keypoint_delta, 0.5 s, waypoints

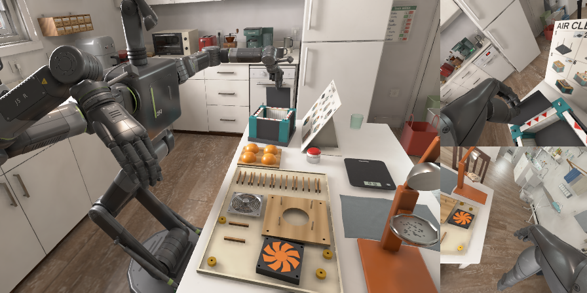R -185 292 469, 0 100 0, 78 0 -63, 96, tips 15 -12 123, 21 106 124, 4 106 125, -13 107 122, -28 104 102. L 297 443 1490, 5 100 2, -43 4 -90, 1, tips 15 -39 125, 24 -55 125, 7 -55 126, -10 -43 56, -22 -42 51. Base. Camera 1452, -3 47 88, 100 6 0

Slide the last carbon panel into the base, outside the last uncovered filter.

R500500500499500500499500500 L503509498499499507496499498t501485495i499505498m499508496r500500500l501501500 B500500500
